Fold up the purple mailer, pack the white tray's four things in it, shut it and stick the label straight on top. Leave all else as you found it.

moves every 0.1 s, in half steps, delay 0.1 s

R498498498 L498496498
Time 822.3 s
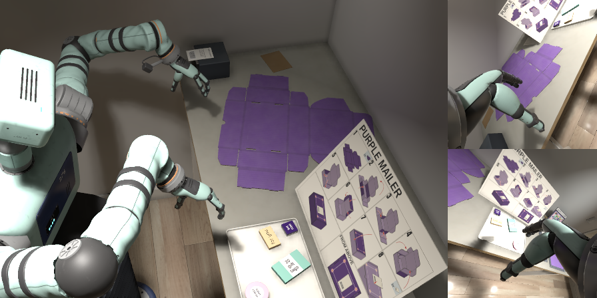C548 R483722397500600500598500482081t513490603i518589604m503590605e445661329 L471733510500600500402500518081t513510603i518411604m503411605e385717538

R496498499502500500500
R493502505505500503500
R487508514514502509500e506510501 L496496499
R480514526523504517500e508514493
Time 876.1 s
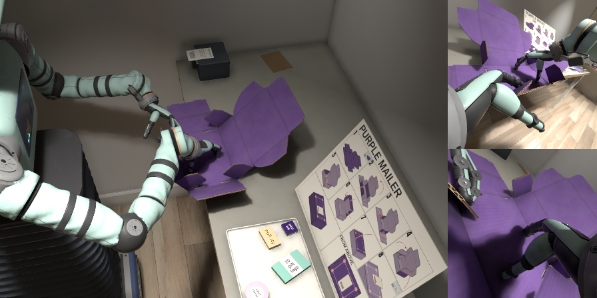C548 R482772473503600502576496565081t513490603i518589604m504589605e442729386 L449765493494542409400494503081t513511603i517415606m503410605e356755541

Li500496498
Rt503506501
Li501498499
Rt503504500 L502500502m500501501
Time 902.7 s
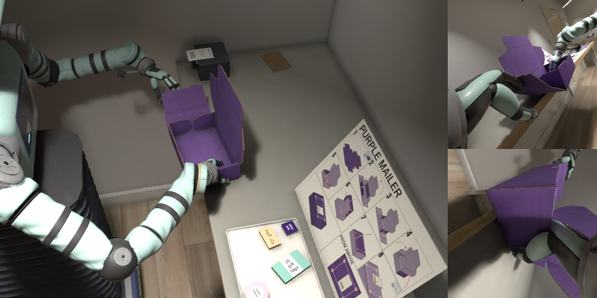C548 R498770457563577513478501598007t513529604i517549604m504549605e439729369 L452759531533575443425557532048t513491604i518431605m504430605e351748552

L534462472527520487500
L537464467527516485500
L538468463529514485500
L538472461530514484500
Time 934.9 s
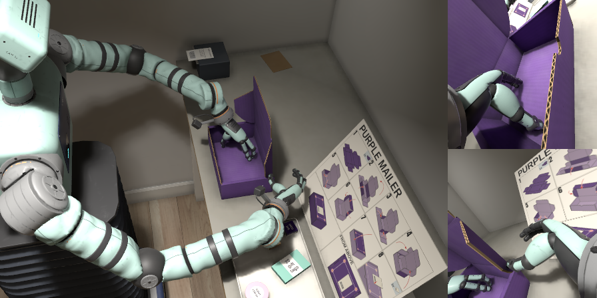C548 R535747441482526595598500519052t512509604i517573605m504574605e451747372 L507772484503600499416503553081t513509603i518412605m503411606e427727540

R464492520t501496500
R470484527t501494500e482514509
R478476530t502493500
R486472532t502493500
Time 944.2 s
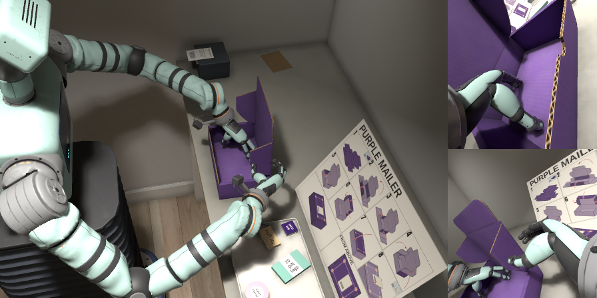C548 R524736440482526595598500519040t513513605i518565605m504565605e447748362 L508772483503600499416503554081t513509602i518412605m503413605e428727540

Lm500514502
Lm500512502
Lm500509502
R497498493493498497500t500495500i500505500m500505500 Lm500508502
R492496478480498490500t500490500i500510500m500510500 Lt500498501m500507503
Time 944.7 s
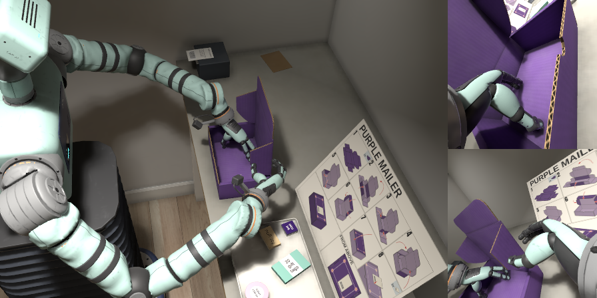C548 R523736439482528594598499519041t513512605i518566605m504566605e447748361 L508772483503600499416503554081t514508602i518412605m503416605e428727540

R490494468470496486500t500485500i500515500m500515500 L495506503m500506503
R489494463467496483500t500486500i500514500m500514500e509482463 L493488503m500505502
R489496461467494483500 L485464501t499501501m500504502
R488496459468490484500 L474434499t499503500m500498499
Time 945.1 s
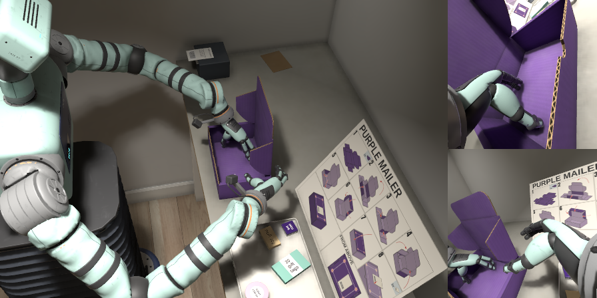C548 R522736432484549586597493522071t513498605i518582606m504581605e448745355 L507770484502600500416502553078t514507603i518412605m503420607e428727540

R486496455471484482500 L460416496t499503500m500492498
R487500451475480481500 L452410497498502500500t500502500m500492498
R492506448477478483500 L453418511494508497500m500494499
R494508448477476483500 L463442534487520493500m500497499
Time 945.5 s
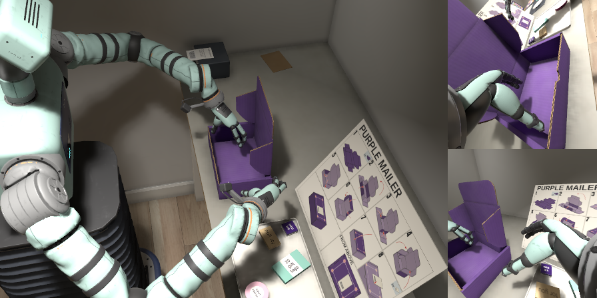C548 R520737422482568572592486536076t513495605i518584606m504584605e449739345 L499753483503600499416503555081t513510603i518412605m503413606e426720547

R493508450477474483500 L472464552481528490500
R493508450479474484500 L476476561482528488500e440498537
R492508448479474484500 L478480559482528488500
R490508445479476484500e499482482 L481482557482528488500
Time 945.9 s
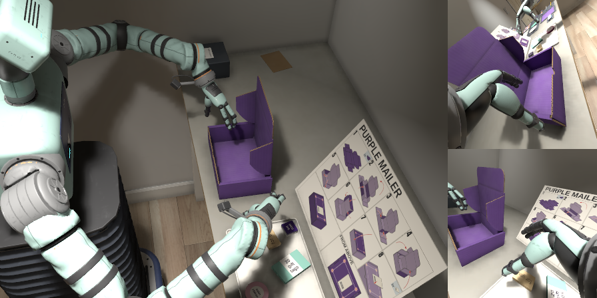C548 R519740410480581555582483555076t513495605i518584606m504584605e450734338 L493746494509599486429516569081t513510603i518412605m503411605e415716556

R492508446477476483500e501484484 L482488552482528488500
R492510448477474483500 L483494544482530486500
R492510448479474484500 L487504534482530486500
R492508446479476484500 L490508529482528488500
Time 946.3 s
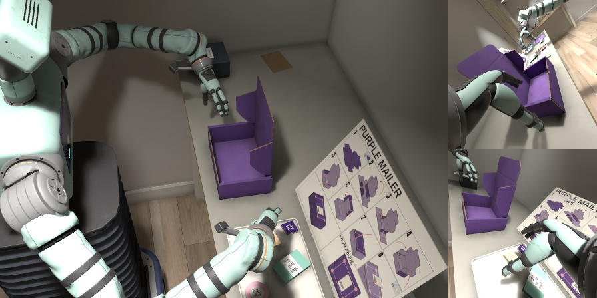C548 R517743397482591537567484572076t513495605i518584606m504584605e449730334 L490744504514594470448533579081t513510603i518412605m503411605e405718560

R492510448477476483500 L489512524482528488500
R490510447477476483500 L490514522482530486500
R490510447476474485500 L494520519482528486500
R490508447476474485500 L498534512486524489500
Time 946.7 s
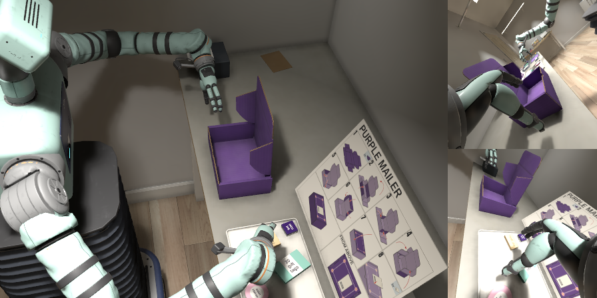C548 R516745385489598518550489586076t513495605i518584606m504584605e447727329 L488747509514588454470548582081t513510603i518412605m503411605e405724557

R492514448479476484500 L504548503491516492500
R496522448481478484500 L510558492
R501532453486484489500e491510502 L510552490500502500500
R507546465493492495500e495522513 L503534494
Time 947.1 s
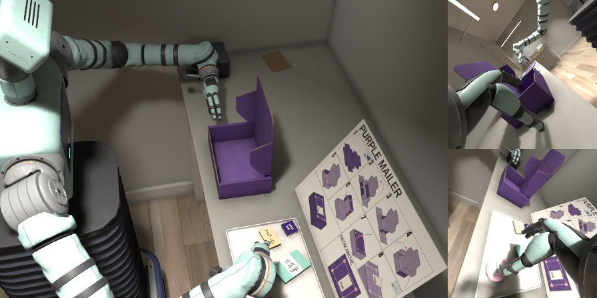C548 R516750373499600502534498594076t513495605i518584606m504584605e445724325 L489758509513584447480555581081t513510603i518412605m503411605e409730551

R508542479496498499500 L498520498
R503518493 L498514500
L498510502
hold
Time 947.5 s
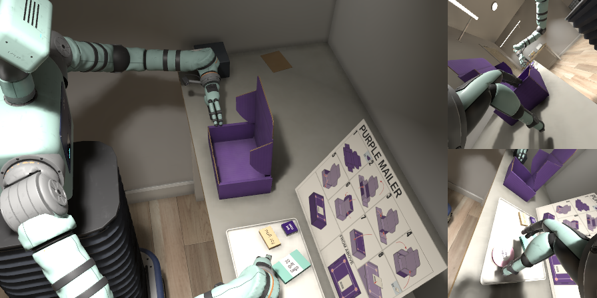C548 R517757369500600500532500595076t513495605i518584606m504584605e444728327 L490762509513584447481555581081t513510603i518410604m503409605e410732548

R500498500
Li500502501m500504501
hold
R498514502 L498504500i500503501m500505502
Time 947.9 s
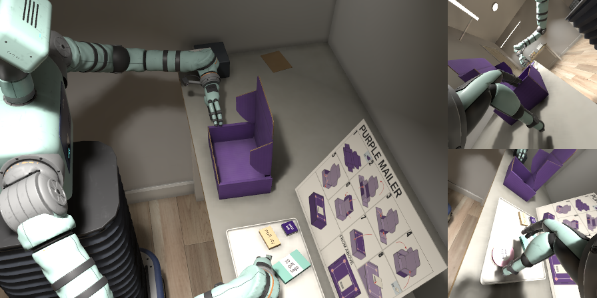C548 R517757369500600500532500595076t513495605i518584606m504584605e444728327 L490763509513583446481555581081t513510603i518409603m503408604e410732548

R498544502
R498556500 Li500504502m500506502
R498550500 Li500505502m501507502
R498538500 Lm501508502
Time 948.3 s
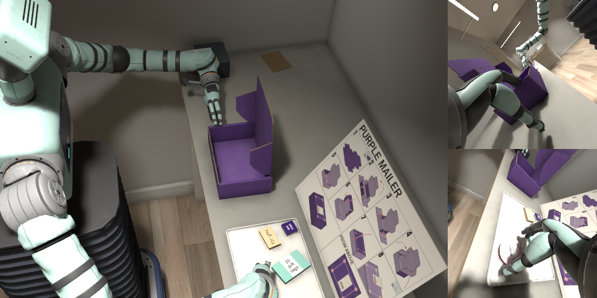C548 R517768369500600500532500595076t513495605i518584606m504584605e443732330 L490763509514583446481556581081t513510603i518409603m503407605e410733548

R498524502 Li500505502
R498510502 Lm500508502
Li499505502m500509502
R500498500 Li499506502
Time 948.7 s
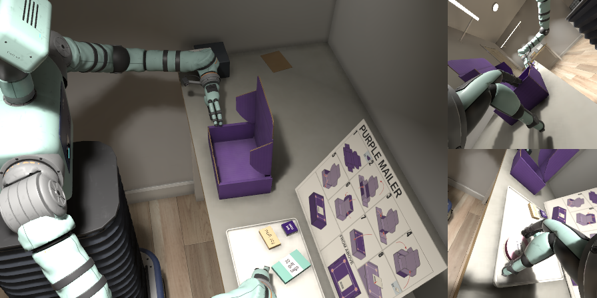C548 R517771369500600500532500595076t513495605i518584606m504584605e442734331 L490763509514583446481556581081t513510603i518410604m504408605e410732548

Lm500509501
hold
Rt500504500i500495500m500494501 Lm500509501
Rt500510500i500489500m500488501
Rt500510499i500489499m500488500
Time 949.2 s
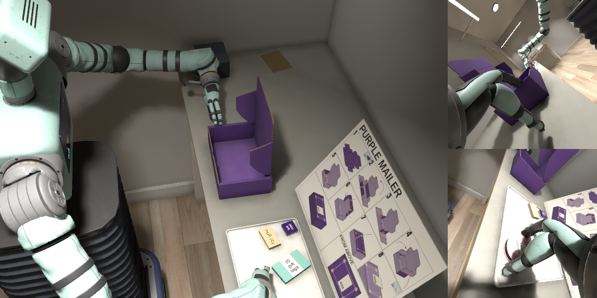C548 R517771369500600500532500595071t513497605i518581606m504582605e442734331 L490762509514583446481556581081t513510603i518411604m503410605e410732548

Rt500509500i500491500m500489500
Rt500502500i500496500m500495500
Rt500501500i500498500m500501500 Lm500509502
Rt500506500i500496500m500500499
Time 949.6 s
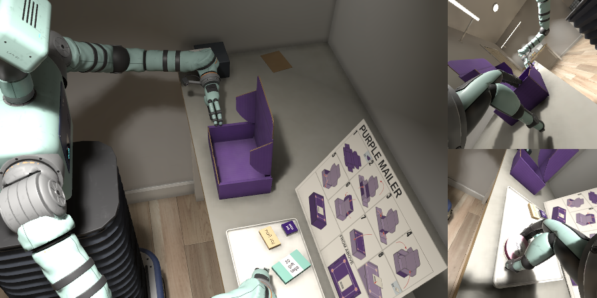C548 R517771369500600500532500595055t513504605i518572605m504572605e442734331 L490762509514583446481556581081t513510603i517411604m503410605e410733548

Rt500511500i500494500m500499500 Li500506502
Rt500512500i500493500m500498500
Ri500492500m500497500
Rm500496500
hold
Rt501511499
R498488502
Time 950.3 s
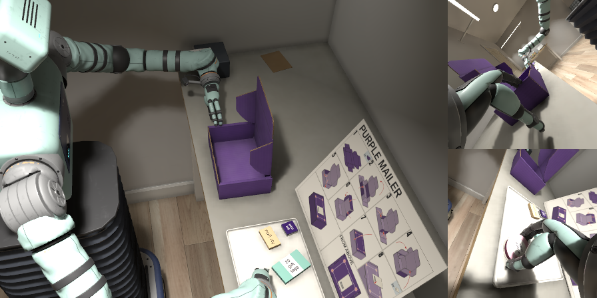C548 R517771369500600500532500595053t513506605i518571606m504572605e442734331 L490762509514583446481556581081t513510603i518411604m503410605e411733548

R498468502 Li500505501
R497440504
R494414511e510470481
R486410530500504500500 Li501503501
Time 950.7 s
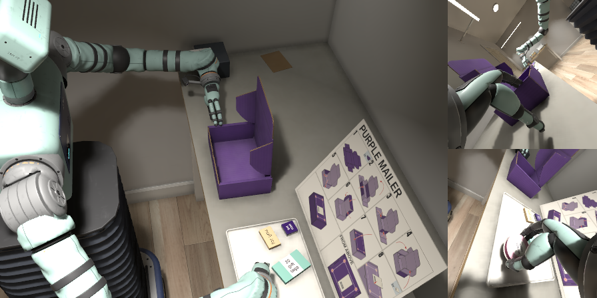C548 R516759370500600500532500595052t513507605i518572606m504572605e443729328 L490762508514583446481556581081t513510603i518413605m503411605e410732548

R479424557500512500500
R472450580502520500500
R470478594502524500500e507512516 Li500502501
R471494600502526500500e511522527
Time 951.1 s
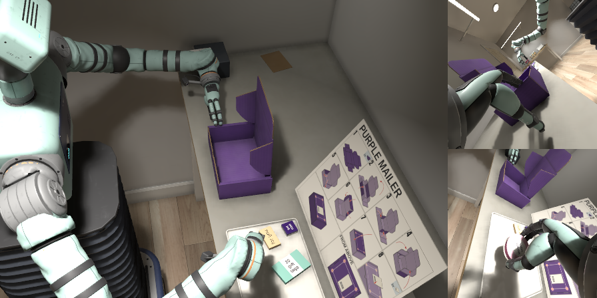C548 R512749383500600499542500591052t513507605i518572606m504572605e444726326 L490762509514583446481556581081t513510603i518412605m503411605e411732548

R470498602500528500500e518522534 Lm501508501
R470498604500528500500e525522541
R470498604502528500500e529520550 Li500503501
R470498602502528500500e533520559
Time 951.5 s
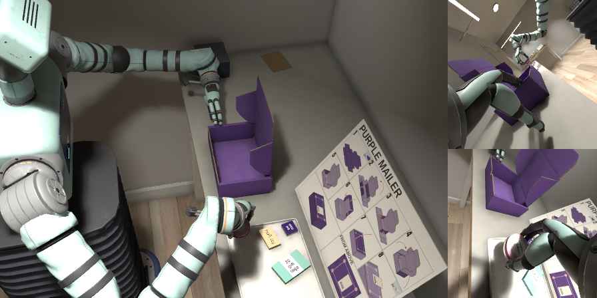C548 R505749405501600499560500580052t513507605i518572606m504572605e448731333 L490762509514583446481556581081t513510603i518411604m504410605e411733548

R470496602502528500500e535520570 Lm500509501
R470498602502526500500e536520580
R474498603500524500500t502510499i499492499e534518588
R480498604500520500500
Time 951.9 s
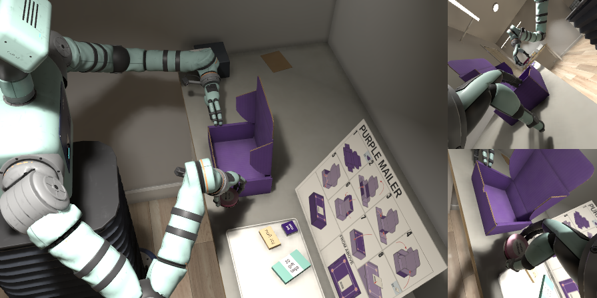C548 R499749428500600500575500566052t513507605i518572606m504572605e456735348 L490762509514583446481556581081t513510603i518411604m504410605e410732548

R490498604
R498498606502504500500
R502500604
R502500604
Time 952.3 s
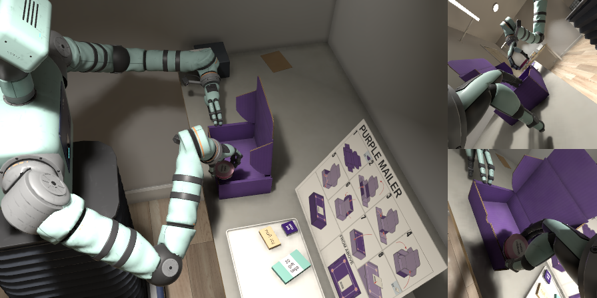C548 R497749451500600500580500560053t514506604i517571605m504571605e462736369 L490762509514583446481556581081t513510603i518411604m504410605e410732548

R504500605 Li499503501
R509506602t500511500m500498499e517468581 Lm500510502
R517518593e528448564
R531538573e524450547 Li500504501
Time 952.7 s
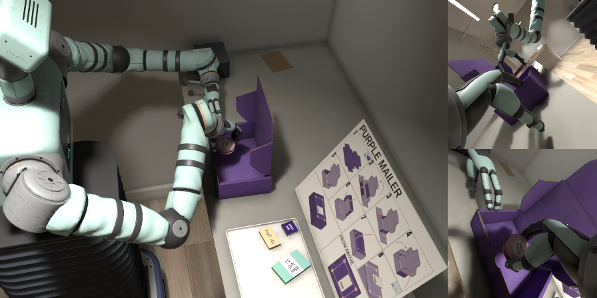C548 R499751477500600499580501560053t514506604i517571605m503571605e468728393 L490762509514583446481556581081t513510603i517410604m503409605e410733548

R544562545e507476536
R541572522 Li500504501
R523570506
R509554498 Li500503500
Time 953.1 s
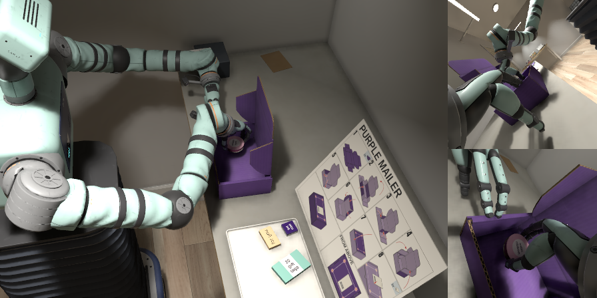C548 R506766484500600499580501560053t514506604i517571605m503571605e467726399 L490762509514583446481556581081t513510603i518412604m504410605e410733548

R501534496 Li500503500
R501518496t499511500 Li500502500m500510502
Li500501500
Li500501500
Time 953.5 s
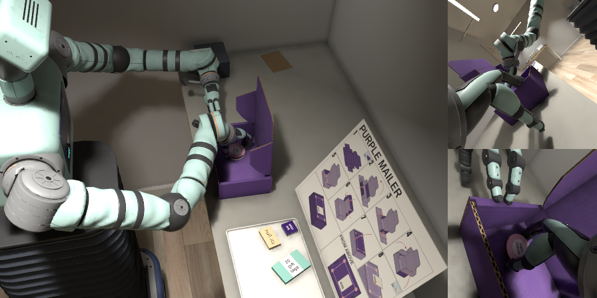C548 R507771484500600500580500560053t513506605i517571605m503571605e466728399 L490762509514583446481556581081t513510603i518412604m503410605e410733548

Li500500499
Li500500499m500511501
Li500499499
R498498498 Li500499499
R499498496 Li500499499
Li500498499
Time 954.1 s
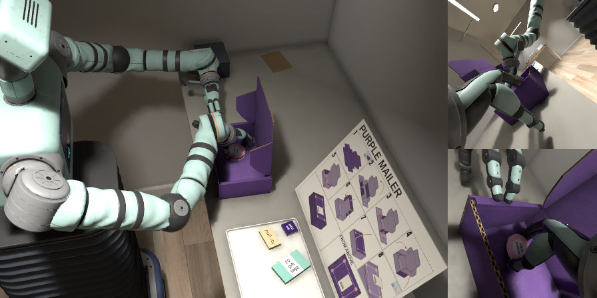C548 R507771484500600500580500560053t513506605i517571605m503571605e466728398 L490762509514583446481556581081t513510603i518411604m503410605e410733548

hold
Li500498499
Li500498498
Rt501508500i500494500 Li500498498m500512502
R498496498t500503500i500498500m500499500 Li500497498
R498494498t500499500i500501500m500501500
R498486498t500499500i500501500m500502500 Li501497498
R498472498t500498500i500502500m500502500 Li501497498
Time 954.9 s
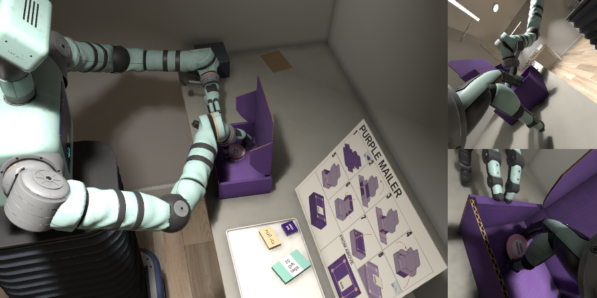C548 R506771483500600500580500560055t513505605i518572605m503572605e466728398 L490762509514583446481556581081t513510603i518410604m503409605e410733548

R496444497t500498500i500503500m500503500 Lm500513502
R489420494t500494500i500507500m500506500
R468416477t500492500i500509500m500509500e516484479 Li500497498
R451426456t500494500 Li500497498
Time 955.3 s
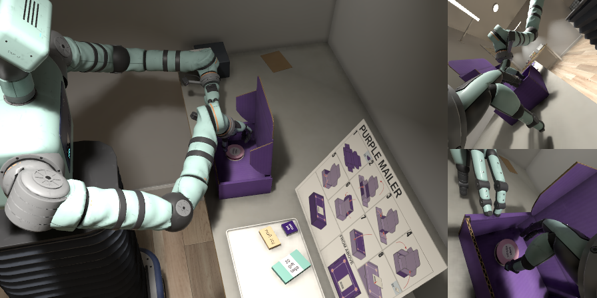C548 R506760483500600500580500560061t513502605i518576605m503575605e468725397 L490762509514583446481556581081t513510603i518409604m504409605e410733548

R461452427 Lm500514502
R480478404
R490492394 Lm500514502
R494498391
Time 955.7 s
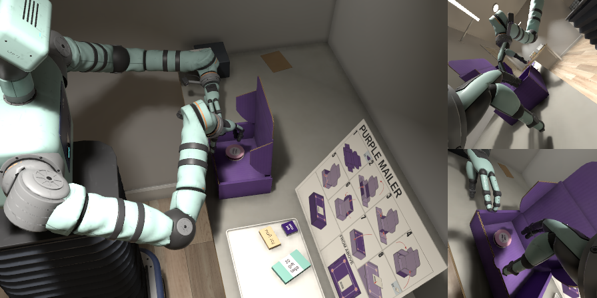C548 R498749466501600501580499560074t512496605i518583605m503582605e469728378 L490762509514583446481556581081t513510603i518409603m503409605e410733548

R496498391 Li500497498m500514502
R496498393 Li500497498
R502498394498506502500 Li500497498m500515502
R511498402498516502500 Li500497498
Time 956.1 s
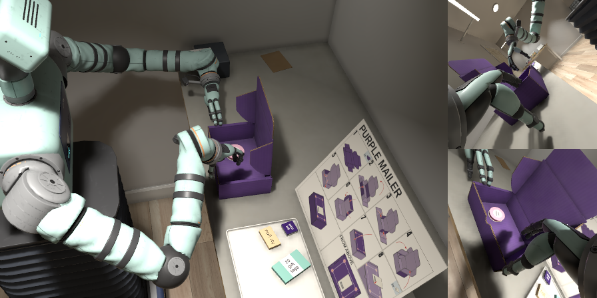C548 R497748443501600501580499560074t512496605i518583605m503582605e465729357 L490762509514583446481556581081t513510603i518409603m503410605e410733548

R520500426500526502500 Lm500515501
R528500450500534502500
R532498461498536500500 Li500498498
R531498463498536500500 Li500501500
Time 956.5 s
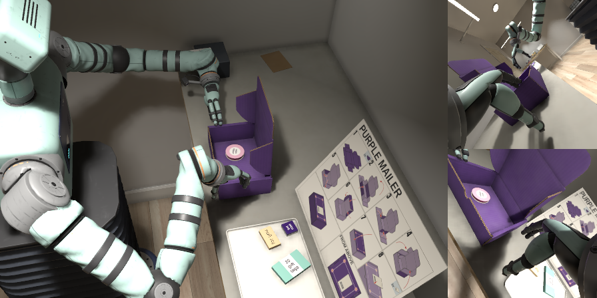C548 R502748428500600501591500542074t512496605i518583605m503582605e463727350 L490762509514583446481556581081t513510603i518409603m503411605e410733548

R531498465498538500500 Lm500514502
R531498465498538500500
R531498465500536500500 Li500501500
R531498465500536500500
